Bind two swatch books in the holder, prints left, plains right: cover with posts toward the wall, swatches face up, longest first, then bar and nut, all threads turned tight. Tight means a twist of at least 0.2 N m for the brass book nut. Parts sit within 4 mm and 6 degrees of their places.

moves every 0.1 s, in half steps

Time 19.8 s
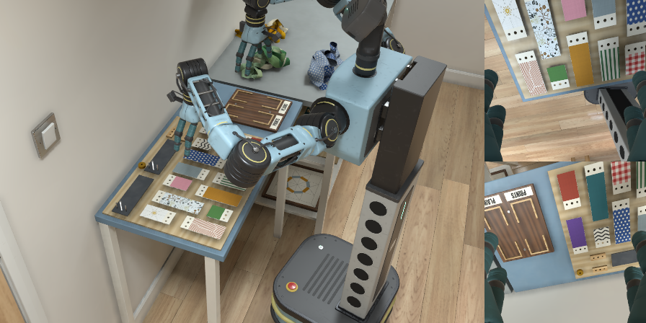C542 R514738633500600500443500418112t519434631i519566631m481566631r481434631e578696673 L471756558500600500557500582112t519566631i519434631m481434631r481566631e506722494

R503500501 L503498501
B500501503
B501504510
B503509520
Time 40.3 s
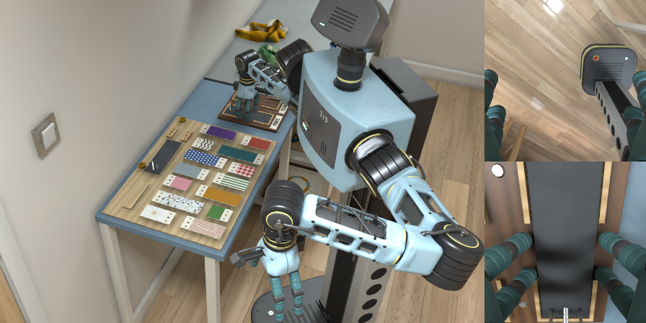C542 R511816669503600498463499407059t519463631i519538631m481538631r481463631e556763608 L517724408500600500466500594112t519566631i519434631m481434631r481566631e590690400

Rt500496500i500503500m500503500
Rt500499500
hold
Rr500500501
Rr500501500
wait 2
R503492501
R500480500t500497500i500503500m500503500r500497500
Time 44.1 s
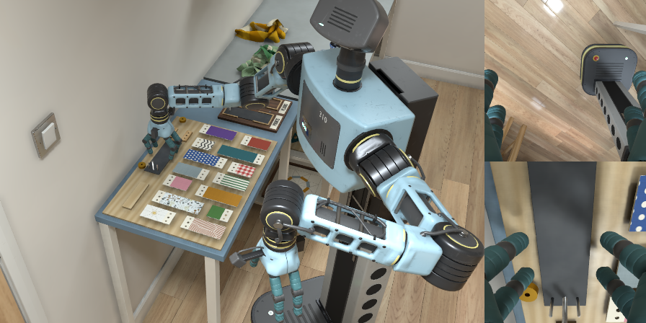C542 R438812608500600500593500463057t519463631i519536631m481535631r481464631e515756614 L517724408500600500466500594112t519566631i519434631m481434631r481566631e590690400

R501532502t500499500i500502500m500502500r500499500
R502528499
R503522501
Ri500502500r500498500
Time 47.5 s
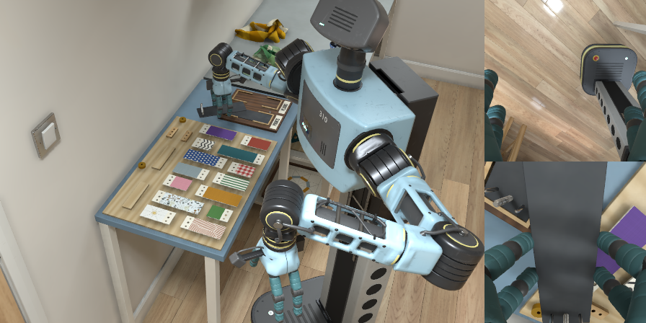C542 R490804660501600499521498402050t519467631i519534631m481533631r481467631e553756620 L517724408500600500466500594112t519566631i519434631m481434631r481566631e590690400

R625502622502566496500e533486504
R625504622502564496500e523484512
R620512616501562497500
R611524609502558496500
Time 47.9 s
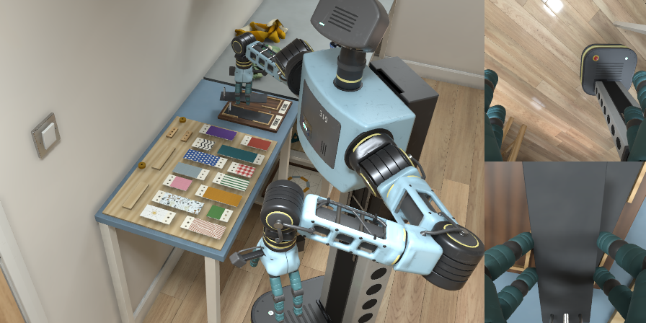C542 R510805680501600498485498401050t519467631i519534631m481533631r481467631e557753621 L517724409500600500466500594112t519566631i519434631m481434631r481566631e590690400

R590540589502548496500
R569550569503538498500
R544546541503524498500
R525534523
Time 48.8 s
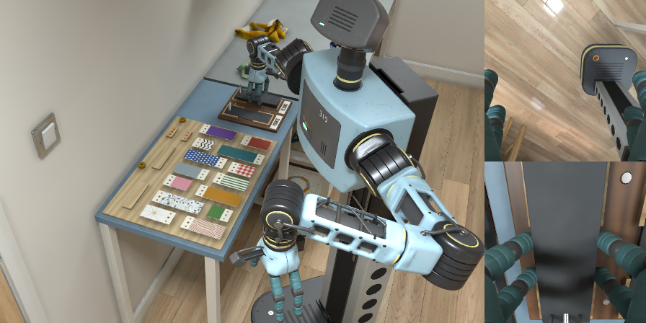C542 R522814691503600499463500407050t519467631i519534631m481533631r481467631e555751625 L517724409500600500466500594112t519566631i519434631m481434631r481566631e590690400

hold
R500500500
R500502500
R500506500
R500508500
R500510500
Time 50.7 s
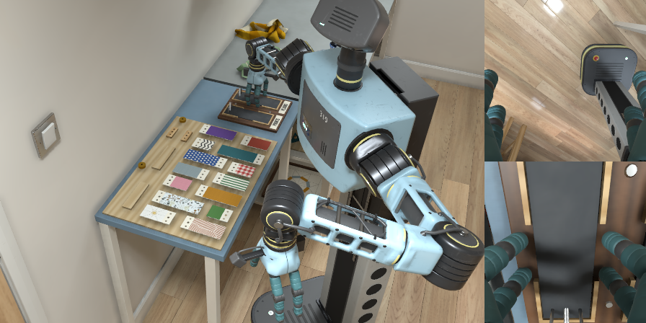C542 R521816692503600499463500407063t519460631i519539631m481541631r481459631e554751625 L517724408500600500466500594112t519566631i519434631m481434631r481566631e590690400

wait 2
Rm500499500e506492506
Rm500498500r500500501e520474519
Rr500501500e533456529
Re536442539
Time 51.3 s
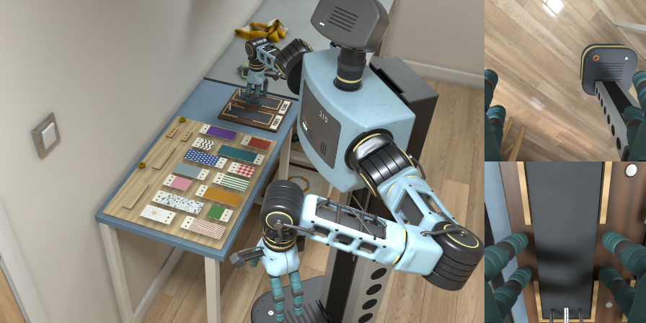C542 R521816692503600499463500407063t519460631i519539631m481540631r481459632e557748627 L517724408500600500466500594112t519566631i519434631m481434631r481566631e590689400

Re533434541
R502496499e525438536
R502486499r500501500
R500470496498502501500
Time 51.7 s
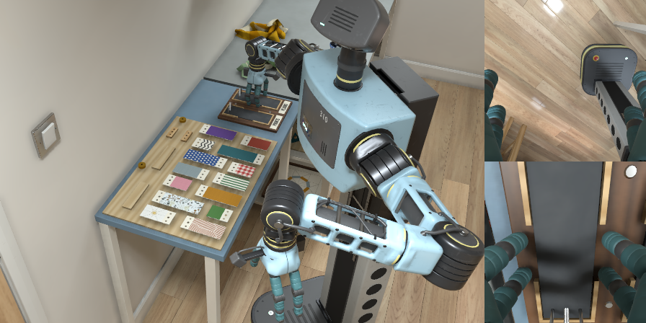C542 R521815692503600499463500407063t519460631i519539631m481540631r481459631e562738633 L517724409500600500466500594112t519566631i519434631m481434631r481566631e590690400

R495450487498508501500r500501500
R485440470500520500500
R470444443500536500500
R454458416500556500500
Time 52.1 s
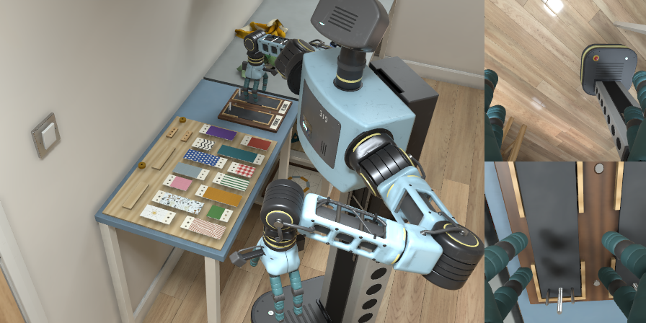C542 R519807688503600499454500411063t519460631i519539631m481540631r481460631e566735632 L517724409500600500466500594112t519566631i519434631m481434631r481566631e590690400

R437476386500576500500
R428490366500590500500
R421498354500596500500
R419500351501598502500
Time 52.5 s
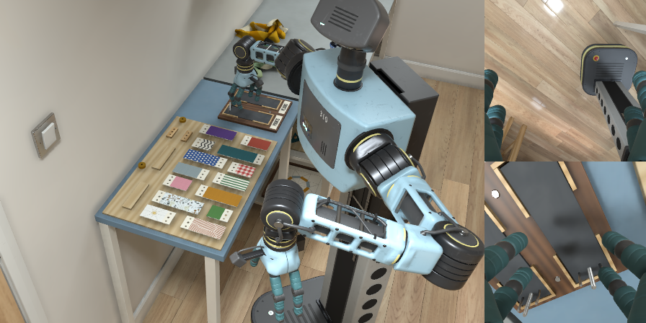C542 R508804668503600499419502442063t519460631i519539631m481540631r481460631e570741627 L517724409500600500466500594112t519566631i519434631m481434631r481566631e590690400

R416500350501600502500
R416500350501600502500
R416498350500600500500
R418498349500600500500
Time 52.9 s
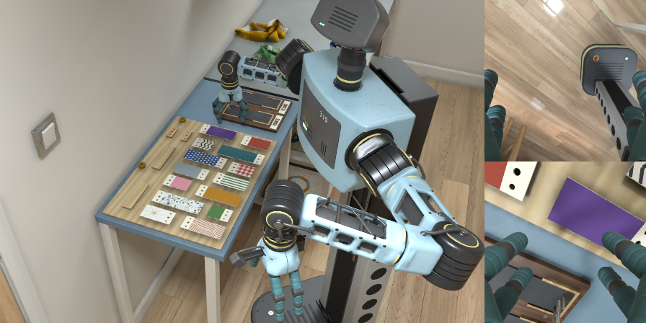C542 R494804643502600500400502496063t519460631i519539631m481540631r481460631e565752619 L517724408500600500466500594112t519566631i519434631m481434631r481566631e590690400

R419498351498600501500
R419498351499600503500
R419498351499600503500
R419498351501600502500
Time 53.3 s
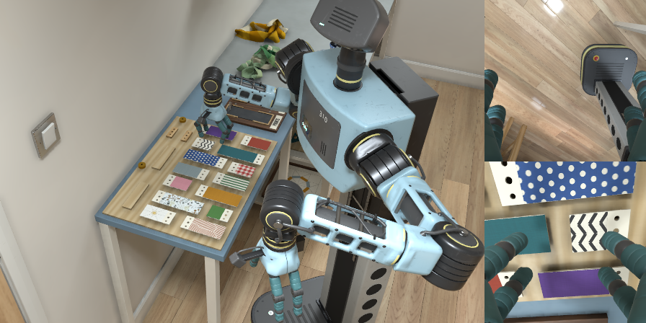C542 R480804618501600500414501552063t519460631i519539631m481540631r481460631e553764607 L517724408500600500466500594112t519566631i519434631m481434631r481566631e590690400

R419498351500600500500
R420498352500598500500
R420498352501598502500
R420498352501598502500
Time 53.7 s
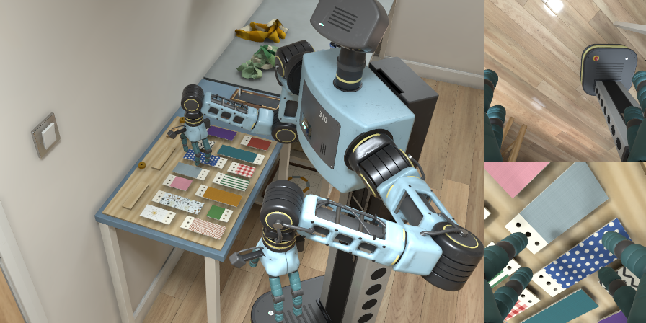C542 R466804593501600500457501590063t519460631i519539631m481540631r481460631e538771589 L517724408500600500466500594112t519566631i519434631m481434631r481566631e590690400

R420498352499598503500
R423500357499596503500
R430504370499588503500
R443514392501574502500
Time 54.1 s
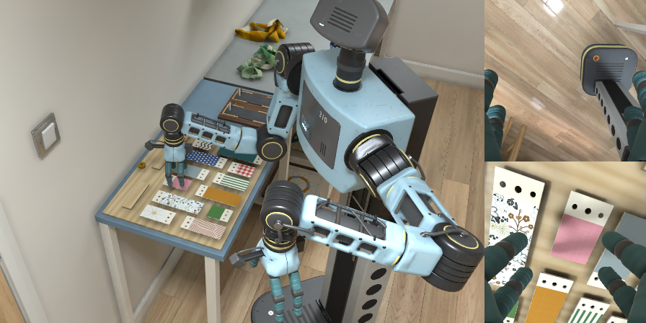C542 R452804569501600500511500599063t519460631i519539631m481540631r481460631e525770568 L517724408500600500466500594112t519566631i519434631m481434631r481566631e590690400

R459526420501554502500
R476534449501534502500 L502498503
R488534475499518503500
R496526493
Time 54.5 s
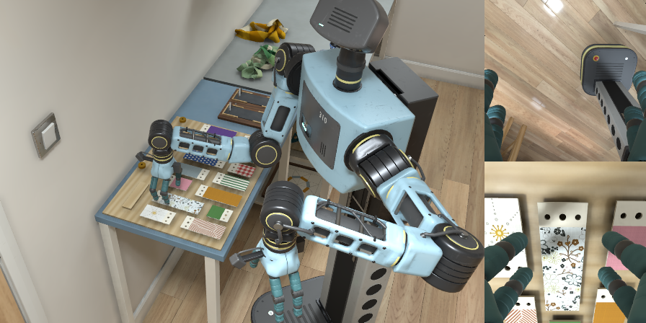C542 R446809557501600500536499593063t519460631i519539631m481540631r481460631e521767560 L517724408500600500466500594112t519566631i519434631m481434631r481566631e590690400

hold
R502506503
hold
hold
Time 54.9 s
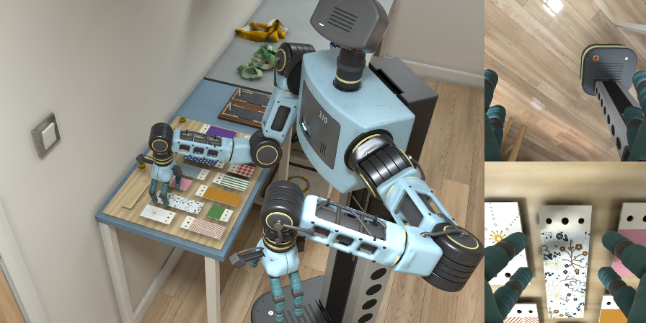C542 R446811557500600500537500593063t519460631i519539631m481540631r481460631e522767559 L517724408500600500466500594112t519566631i519434631m481434631r481566631e590690400

hold
hold
hold
R501500506
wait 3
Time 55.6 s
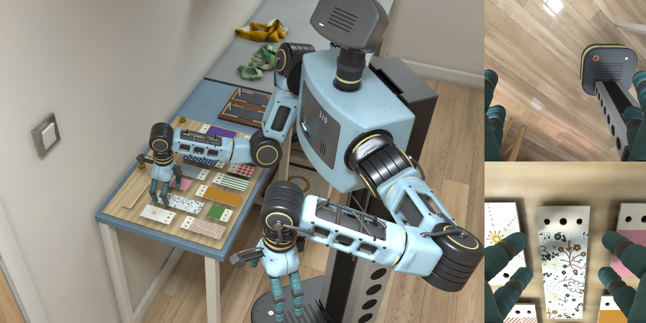C542 R446811557500600500537500593063t519460631i519539631m481540631r481460631e522767560 L517724408500600500466500594112t519566631i519434631m481434631r481566631e590690400

hold
R500506500t500502500i500497500m500497500r500502500
R500516500500502500500t500507500i500490499m500490499r500509499
R500526500t500503500i500496500m500496500r500504500
R501530502t500508500i500488499m500488499r500512499
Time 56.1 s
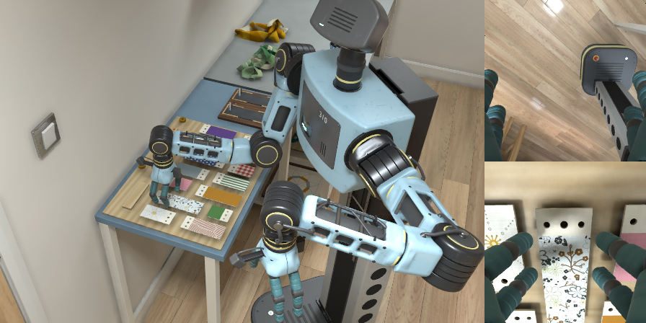C542 R446814557500600500538500593053t519465631i519534631m481534631r481465631e522767560 L517724408500600500466500594112t519566631i519434631m481434631r481566631e590690400

R501526502t500499500i500503500m500503500r500498500
R501520502
R501512502
hold
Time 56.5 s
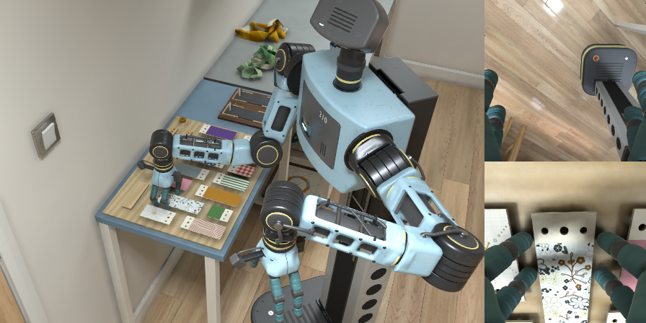C542 R446817557500600500538500593056t519464631i519536631m481536631r481464631e522767560 L517724408500600500466500594112t519566631i519434631m481434631r481566631e590690400

hold
Rt500505500i500495500m500495500r500505500
hold
Rt500505500r500505500
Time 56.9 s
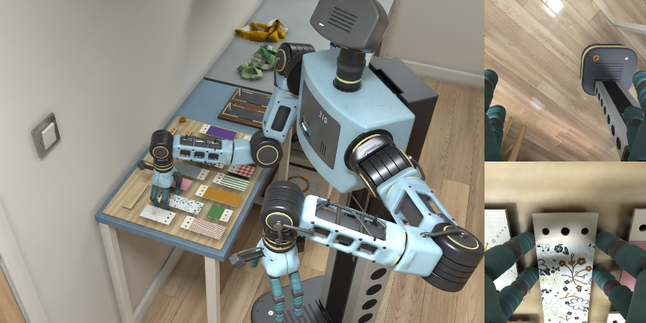C542 R446817557500600500538500593049t519468631i519533631m481533631r481467631e522767560 L517724408500600500466500594112t519566631i519434631m481434631r481566631e590690400

Rt500505500i500495500m500495500r500505500
Rt500502500i500497500m500497500r500503500
Rt500506499i500489498m500489499r500511498
Rt500511498i500481496m500482497r500518496
Rt500513497i500479495m500479495r500521495
Rm500480495
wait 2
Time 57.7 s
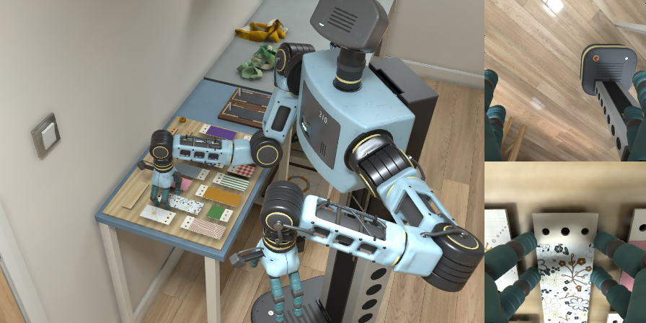C542 R446817557500600500538500593046t519470631i519531631m481531631r481469631e522767560 L517724408500600500466500594112t519566631i519434631m481434631r481566631e590690400

R501490502
R502476503
R506454515
R513438531
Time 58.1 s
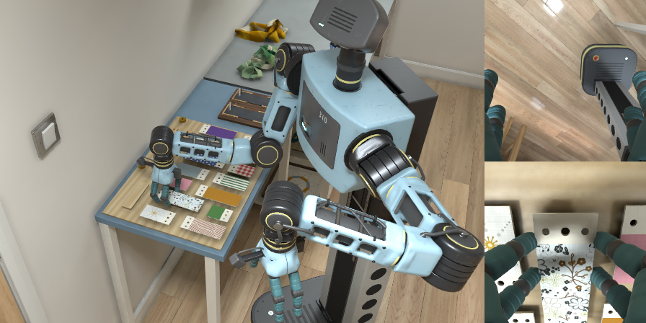C542 R446812558500600500538500593046t519470631i519531631m481531631r481469631e522767560 L517724408500600500466500594112t519566631i519434631m481434631r481566631e590690400

R528438560
R541446587
R555466616e534518552
R565482638
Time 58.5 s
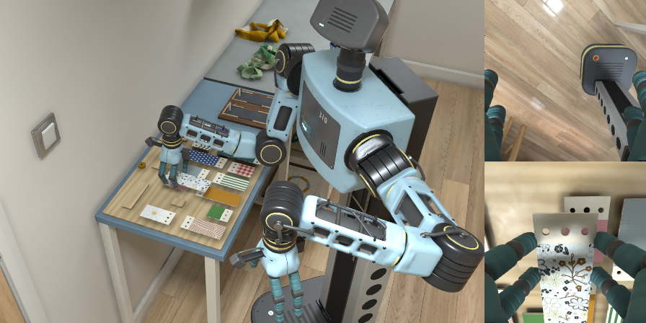C542 R453804572499600500538501593046t519470631i519531631m481531631r481469631e526769564 L517724408500600500466500594112t519566631i519434631m481434631r481566631e590690400

R572494650
R575500655
R574500658502498499500
R574500658
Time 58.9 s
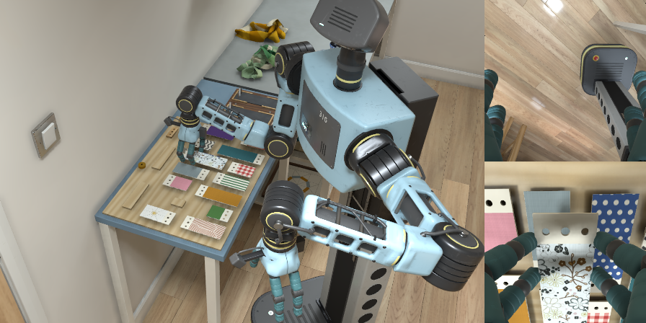C542 R464804594499600499537501593046t519470631i519531631m481531631r481469631e534771575 L517724408500600500466500594112t519566631i519434631m481434631r481566631e590690400

R573500656
R575500655
R575500655e535494572
R575500655
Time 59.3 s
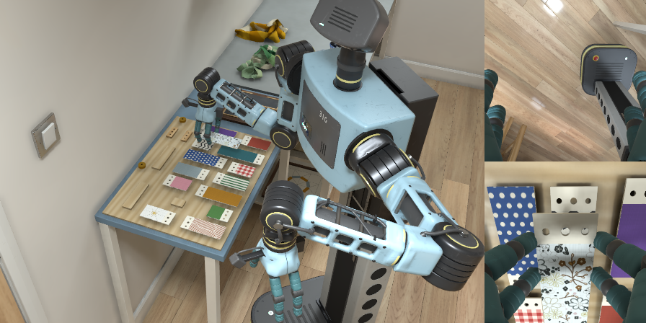C542 R478804623499600499537501593045t519470631i519531631m481531631r481469631e541771585 L517724408500600500466500594112t519566631i519434631m481434631r481566631e590690400

R575498655
R574498653
R574498653503500498500
R572500650
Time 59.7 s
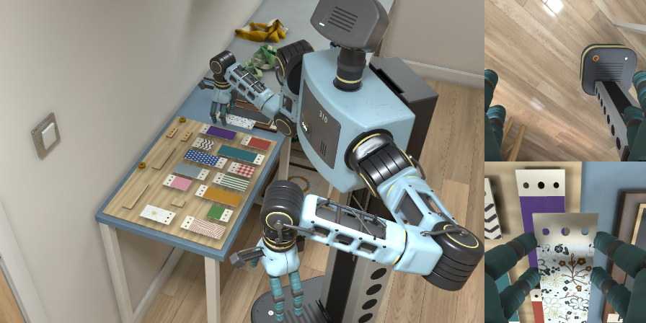C542 R490804649500600499537501593045t519470631i519531631m481531631r481469631e545769598 L517724408500600500466500594112t519566631i519434631m481434631r481566631e590690400

R569500640
R561500626
R549504597503498501500
R534510568
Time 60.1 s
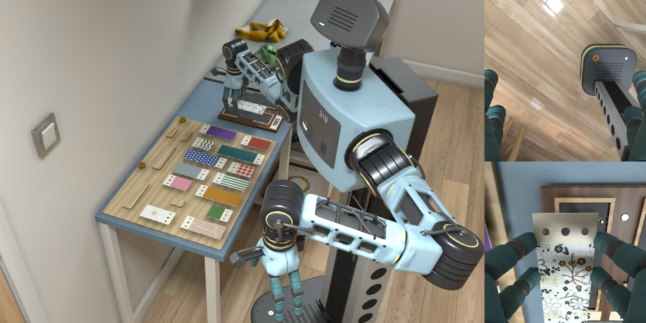C542 R500804669500600500536500593045t519470631i519531631m481531631r481469631e546764609 L517724409500600500466500594112t519566631i519434631m481434631r481566631e590690400

R522514538
R510512517
hold
hold
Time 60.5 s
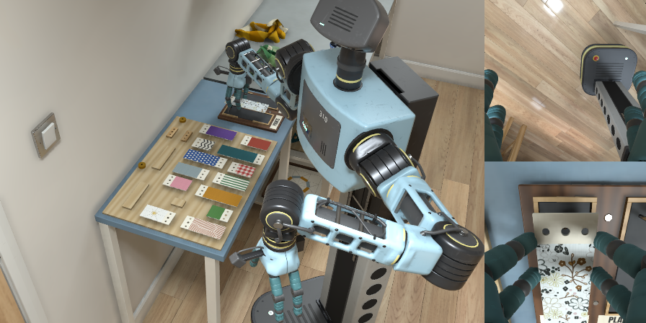C542 R502806673500600501536500593045t519470631i519531631m481531631r481469631e546763611 L517724408500600500466500594112t519566631i519434631m481434631r481566631e590690400

hold
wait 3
R501500497
hold
hold
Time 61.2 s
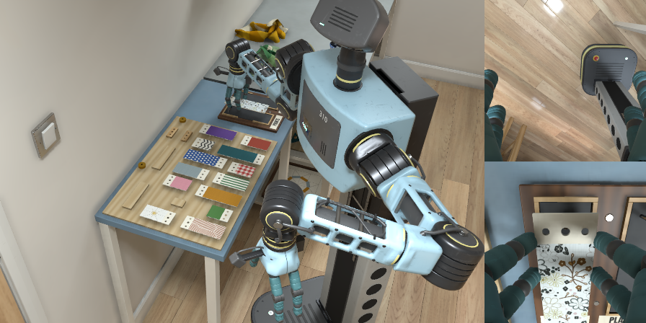C542 R502806672500600501536499593045t519470631i519531631m481531631r481469631e546763611 L517724408500600500466500594112t519566631i519434631m481434631r481566631e590690400

hold
hold
R501502502499502498500
R501504502
R501510502
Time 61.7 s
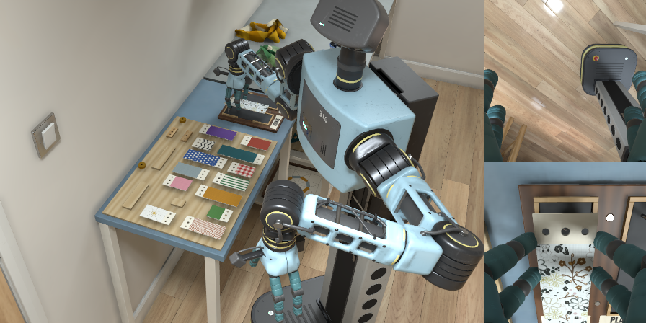C542 R502807672501600500536499593045t519470631i519531631m481531631r481469631e546763611 L517724408500600500466500594112t519566631i519434631m481434631r481566631e590690400

R501514502
hold
R500506500
hold
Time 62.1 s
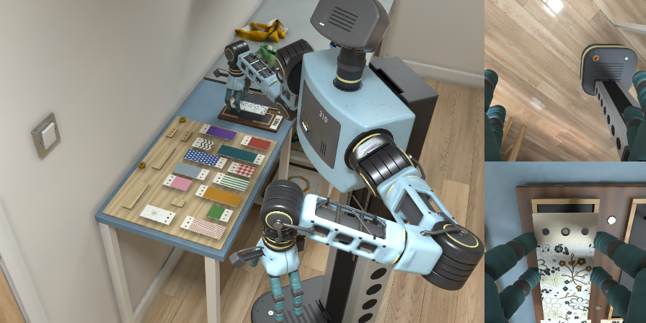C542 R501808672501600500536499593045t519470631i519531631m481531631r481469631e546763611 L517724408500600500466500594112t519566631i519434631m481434631r481566631e590690400

hold
R503500501
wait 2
R503504501
R502512499
R502522499
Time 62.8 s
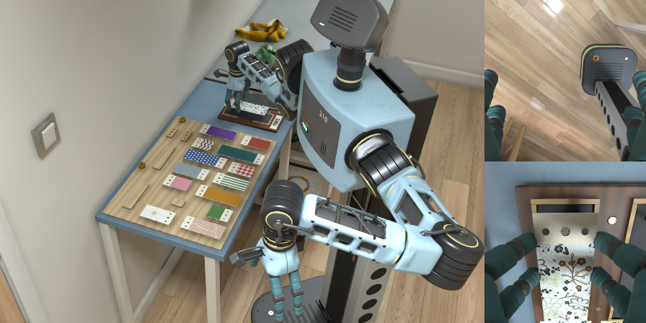C542 R502809672501600500536499593045t519470631i519531631m481531631r481469631e546763611 L517724408500600500466500594112t519566631i519434631m481434631r481566631e590690400

R502530499
R503528501
R503524501t500509499i500485497m500485497r500515497
Rt500503499i500495499m500495499r500505499
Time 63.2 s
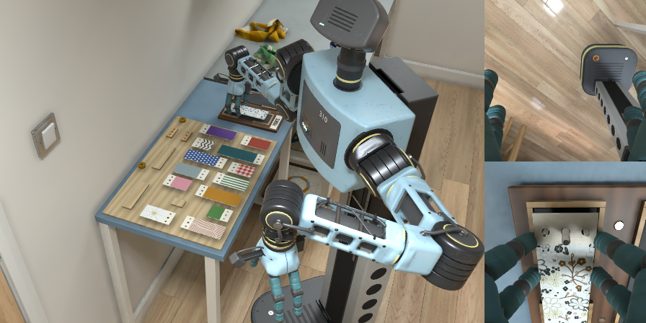C542 R502814672501600500537500593046t519470631i519531631m481531631r481469631e545764610 L517724408500600500466500594112t519566631i519434631m481434631r481566631e590690400

R502506499t500499500i500501500m500501500r500499500
Rt500497500i500503500m500503500r500497500
Rt500495500i500505500m500505500r500495500
Rt500495500i500505500m500505500r500495500
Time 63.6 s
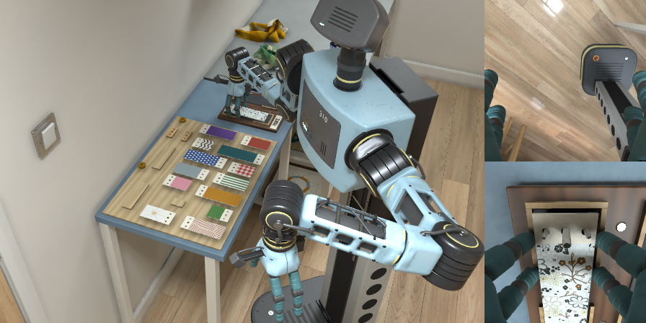C542 R502815672501600500536499593052t519466631i519534631m481534631r481466631e545764610 L517724408500600500466500594112t519566631i519434631m481434631r481566631e590690400

Ri500503500m500503500
Rr500498500
hold
hold
R501490502
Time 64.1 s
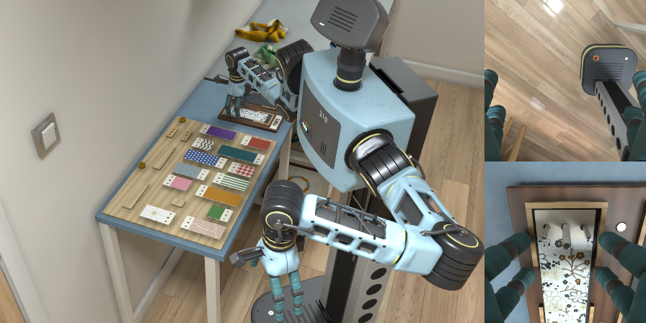C542 R502815672501600500536499593058t519463631i519537631m481537631r481463631e545764610 L517724408500600500466500594112t519566631i519434631m481434631r481566631e590690400

R503480501t500498500i500503500m500503500r500498500
R503462498500496500500
R502448492500490500500r500498500
R505448481500474500500e525494507
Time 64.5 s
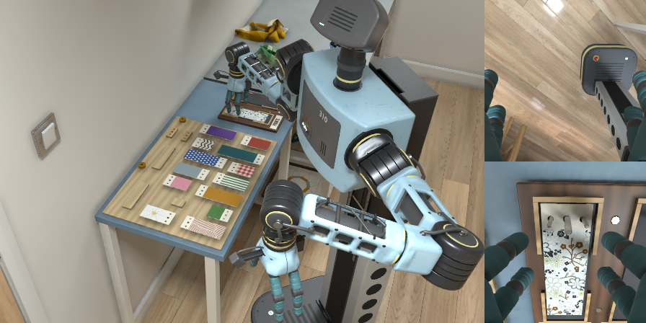C542 R502808671501600501533499594062t519461631i519539631m481539631r481461631e546763610 L517724408500600500466500594112t519566631i519434631m481434631r481566631e590690400

R508456466500454500500
R513474446497426499500
R515486429497404499500
R517496417497388499500
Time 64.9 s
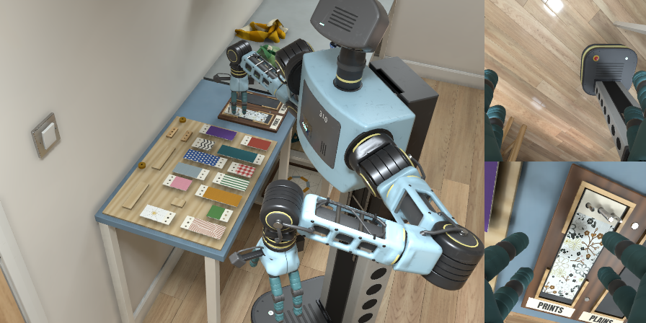C542 R503804662501600501491499600063t519461631i519539631m481539631r481461631e554763609 L517724408500600500466500594112t519566631i519434631m481434631r481566631e590689400

R519500408497378499500
R520502406496374500500
R520502406496370500500
R520502406496370500500
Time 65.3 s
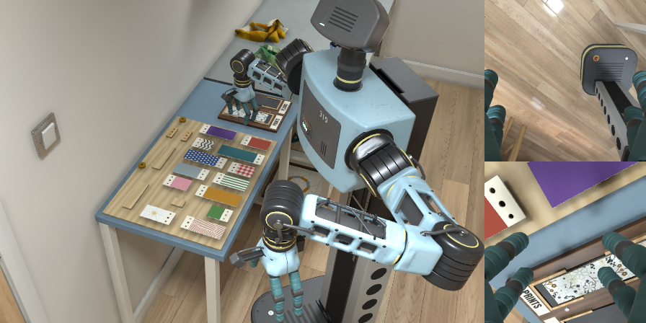C542 R506804647500600502427499569063t519461631i519539631m481539631r481461631e568760606 L517724408500600500466500594112t519566631i519434631m481434631r481566631e590689400

R520502406497370499500
R520502406497372499500
R520502406496372500500
R520500406495372499500
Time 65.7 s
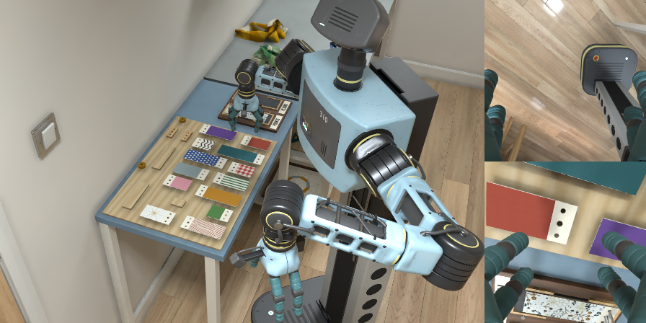C542 R509804631500600502400500501063t519461631i519539631m481539631r481461631e580752606 L517724408500600500466500594112t519566631i519434631m481434631r481566631e590689400

R521500405495370499500e544462496
R520502406497370499500e534482476
R519502408497374499500e529496458
R517508417497386499500e523502457
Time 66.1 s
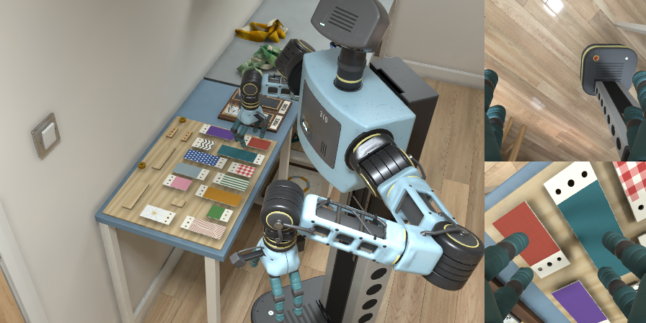C542 R512804616500600501426501433063t519461631i519539631m481539631r481461631e587747603 L517724408500600500466500594112t519566631i519434631m481434631r481566631e590690400

R515514429497404499500e518500462
R511526447498428501500e512504465
R507534464498450501500e509502479
R505534481498472501500e503502489
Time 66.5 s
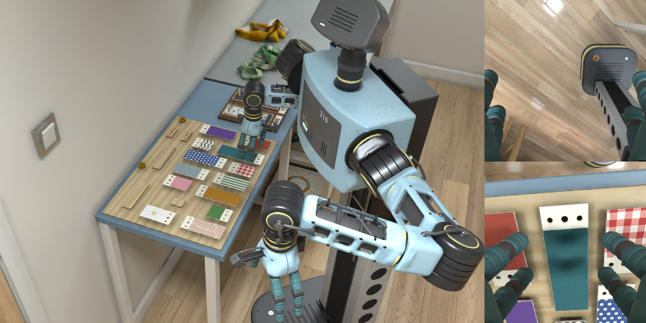C542 R514808606500600500459500409063t519461631i519539631m481539631r481461631e589747597 L517724408500600500466500594112t519566631i519434631m481434631r481566631e590690400

R502526492e501502497
Re499502498
R500506500500500500500
R501502502
hold
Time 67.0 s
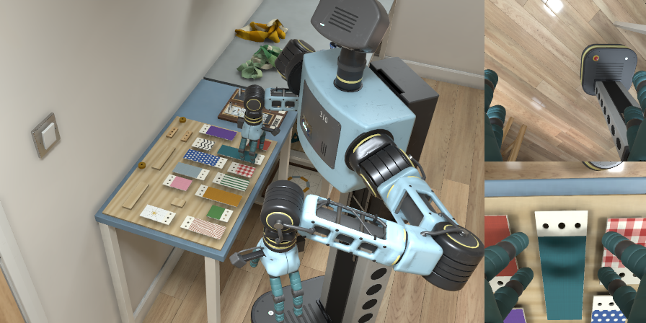C542 R514811606500600500462500407063t519461631i519539631m481539631r481461631e589748597 L517724408500600500466500594112t519566631i519434631m481434631r481566631e590690400

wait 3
R499500503
hold
hold
R499502505t500503500i500496500m500497500r500503500
R498506508500498500500t500507499i500489499m500490499r500510499
R496512509t500503500i500496500m500496500r500504500
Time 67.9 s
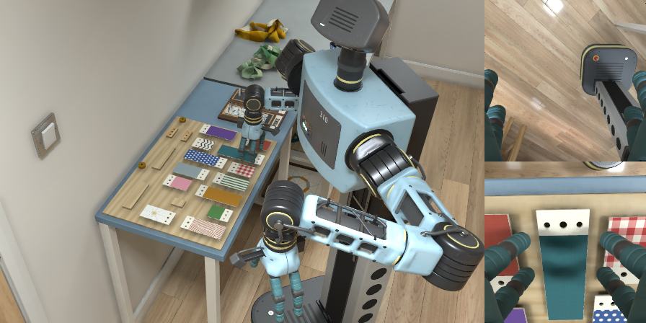C542 R514811606500600500462500407056t519464631i519536631m481536631r481464631e589748597 L517724408500600500466500594112t519566631i519434631m481434631r481566631e590690400

R495516507t500500501i500500501m500500501r500500501
R498524504t500498501i500503501m500503501r500497501
R499528503m500502500r500498500
R501526502i500501500
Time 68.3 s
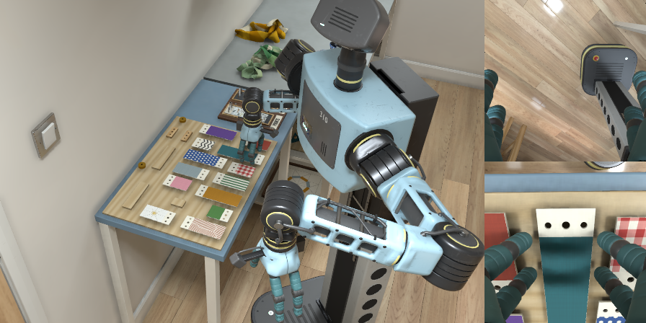C542 R513815607500600500463500407056t519464631i519536631m481536631r481464632e588749598 L517724408500600500466500594112t519566631i519434631m481434631r481566631e590690400

R501520502
R501512502
hold
hold
Rt500505500i500495500m500495500r500505500
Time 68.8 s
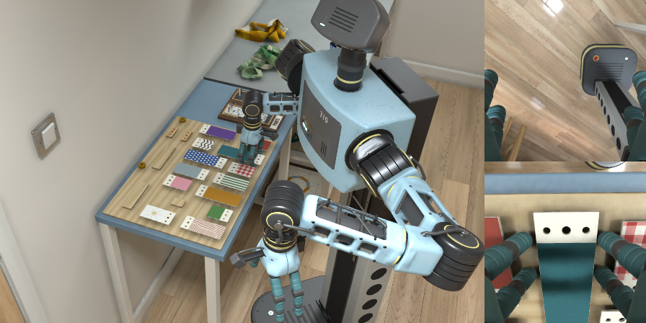C542 R513817607500600500463500407056t519464631i519536631m481536631r481464631e588749598 L517724408500600500466500594112t519566631i519434631m481434631r481566631e590690400

hold
Rt500505500m500495500r500505500
Rt500505500i500495500m500495500r500505500
Rt500505500i500495500m500499500r500501500
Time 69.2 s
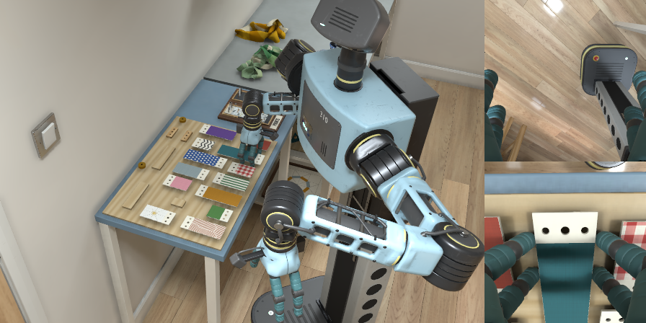C542 R513817607500600500463500407050t519468631i519534631m481533631r481468631e588749598 L518724408500600500466500594112t519566631i519434631m481434631r481566631e590690400

Rt500501500i500495500m500501500
Rt500503499i500496499m500496499r500504499
Rt500508499i500488498m500487498r500513498
Rt500513497i500481495m500479495r500520495
Rt500514497i500478495m500478495r500521495
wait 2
R501492502i500480495
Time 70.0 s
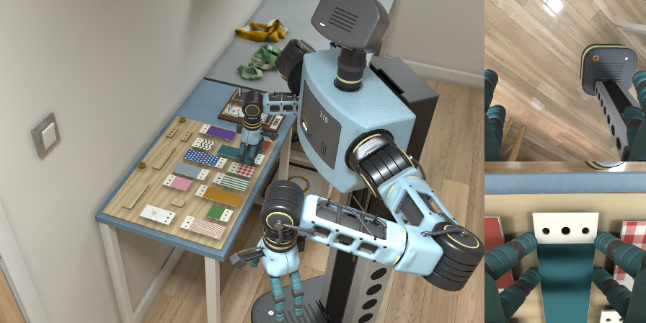C542 R513817607500600500463500407046t519470631i519531631m481531631r481470631e588749598 L517724408500600500466500594112t519566631i519434631m481434631r481566631e590690400

R500480504500502500500
R500456512500510500500
R501440525500524500500
R498438549500550500500
